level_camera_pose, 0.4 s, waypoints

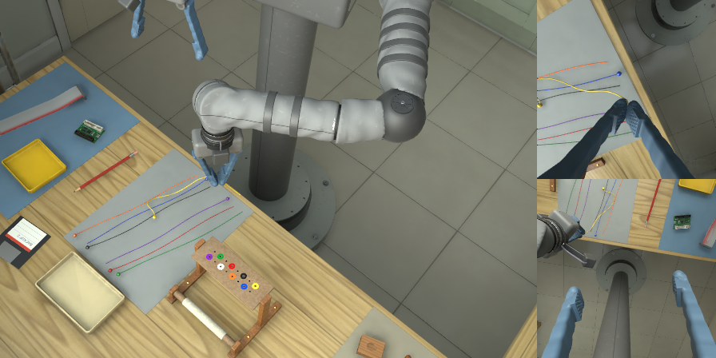R -139 800 846, 0 100 0, -93 0 37, 124. L -39 1074 710, 0 100 0, 97 0 22, 0. Camera 1937, 6 83 55, 100 -7 0
R465700461500600500407500537124 L490769427500600500597500522000

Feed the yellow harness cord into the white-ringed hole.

L490764427500600500597500522004
